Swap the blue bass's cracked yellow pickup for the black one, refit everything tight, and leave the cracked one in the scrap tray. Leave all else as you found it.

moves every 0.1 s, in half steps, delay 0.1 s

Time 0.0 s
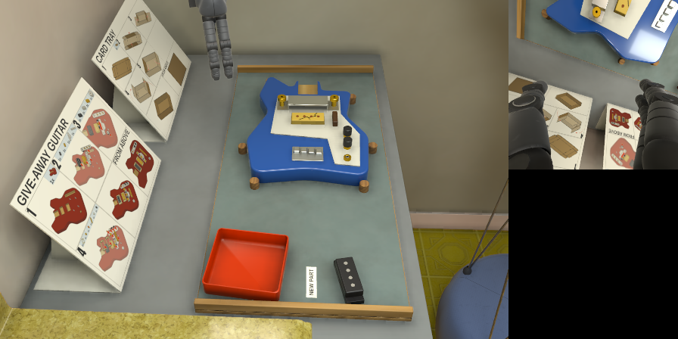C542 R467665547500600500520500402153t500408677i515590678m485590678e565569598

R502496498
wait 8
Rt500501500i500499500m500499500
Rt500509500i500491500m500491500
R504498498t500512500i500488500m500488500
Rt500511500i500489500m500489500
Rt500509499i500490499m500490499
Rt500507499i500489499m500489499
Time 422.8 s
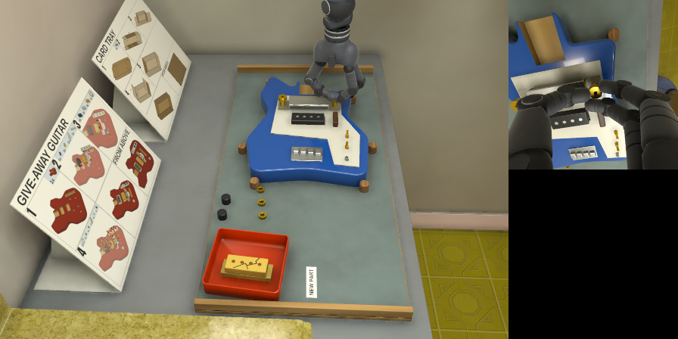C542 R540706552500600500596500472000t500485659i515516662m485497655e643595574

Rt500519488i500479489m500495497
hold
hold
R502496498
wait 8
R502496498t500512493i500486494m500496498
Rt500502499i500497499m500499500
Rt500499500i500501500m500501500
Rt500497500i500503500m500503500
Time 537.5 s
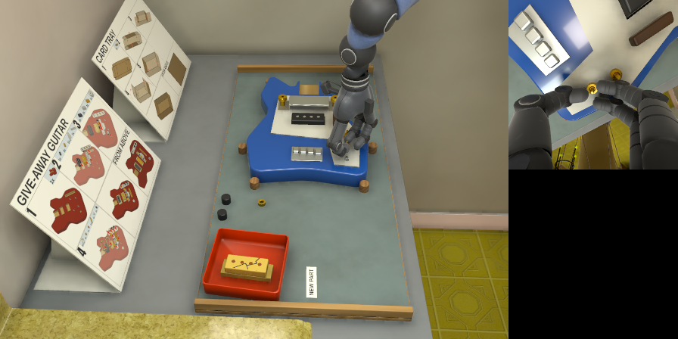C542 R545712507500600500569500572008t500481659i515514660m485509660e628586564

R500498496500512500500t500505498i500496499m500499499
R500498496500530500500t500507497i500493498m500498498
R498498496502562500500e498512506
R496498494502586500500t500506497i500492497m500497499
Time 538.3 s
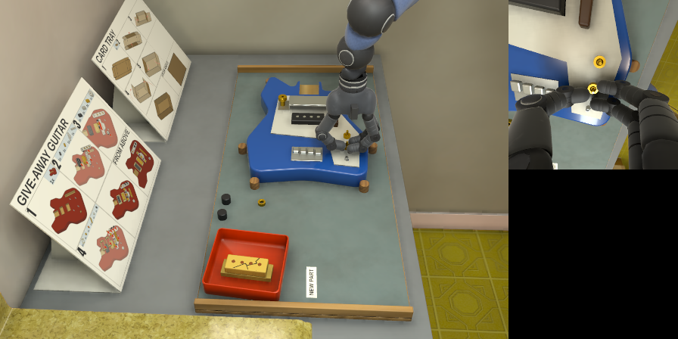C542 R543711507500600500599500484004t500483659i515514661m485506658e627590566

R496500500502596500500e496518506
R496500502502598500500
R496498502502600500500e498518508
R496498502500600500500
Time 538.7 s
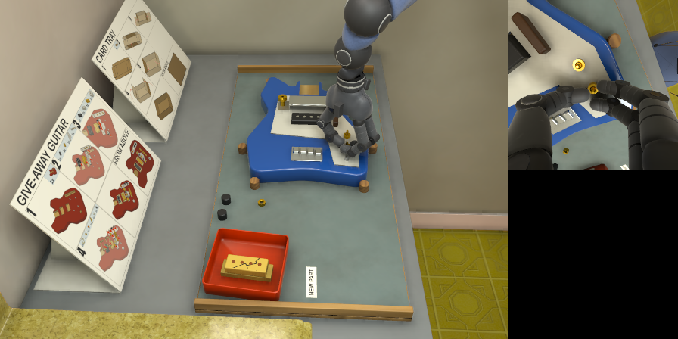C542 R542711507500600501562501422004t500483659i515514661m485506658e626593567

R498500502500584500500t500503498i500495498e502516508
R500500502500554500500t500499500i500499500
Rt500498500i500501500m500502500
R500498498500494500500t500497500i500503500m500503500
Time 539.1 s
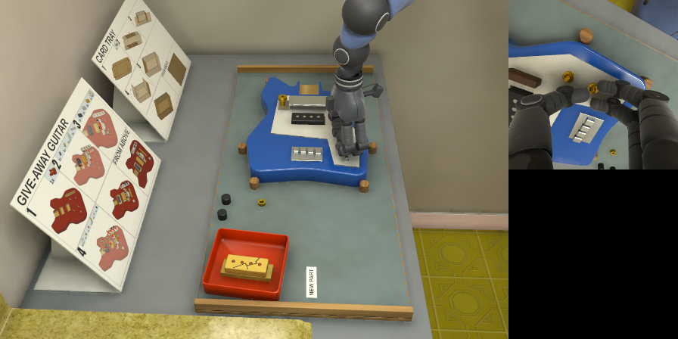C542 R542712508500600500525500403006t500482659i515515661m485506658e626595568

R502498496500462500500t500495500i500505500m500505500
R502498494500428500500i500506500m500510501e498492496
R504496492500410500500t500499500i500504500m500510502
R506496492500404500500i500501499m500508502e502486496
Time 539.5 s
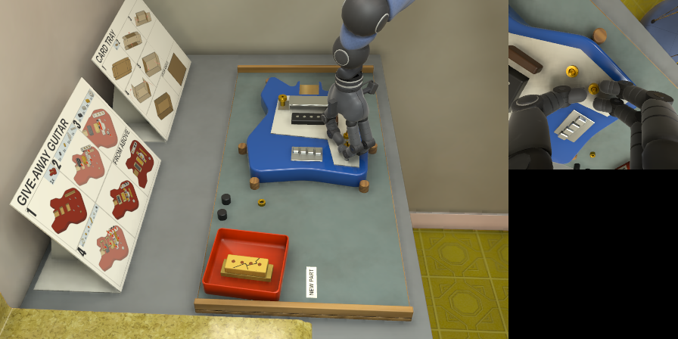C542 R542712507500600500571500430017t500479659i515520661m485516659e626593567

R508498492500404502500e504488496
R506496494500404502500m500502501e506490498
R506496498498404500500i500499500
R506498498498406500500e506490498
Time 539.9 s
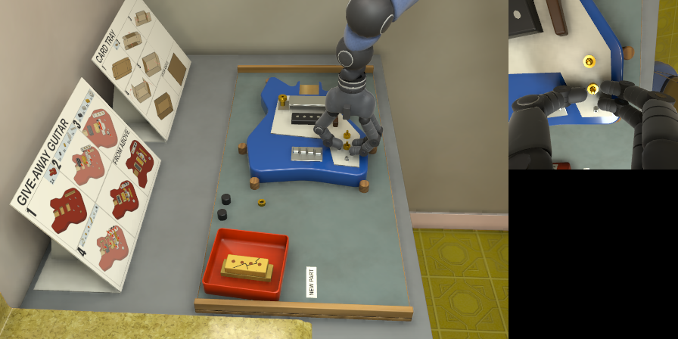C542 R543712507500600500599500486017t500479659i515520660m485518660e627590566

R508498498500406500500
R508496498500404502500
R506496500498404502500e508490498
R506498502500420500500t500505500i500495500m500495500
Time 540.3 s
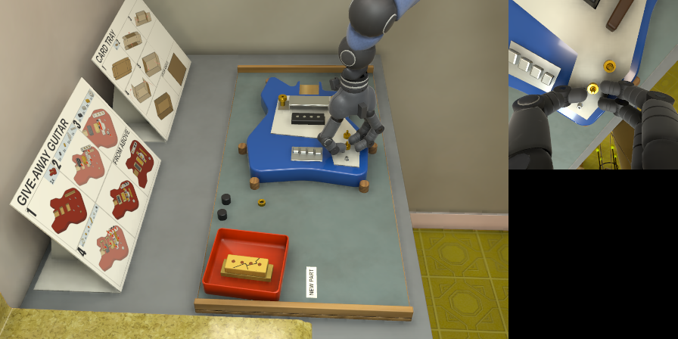C542 R544712507499600500584501555017t500479659i515519660m485518660e628587565

R504496500500452500500
R502496498500480500500t500505500i500495500m500495500
R502496498500494500500t500499500i500495500m500495500
R502498498i500495500m500495500
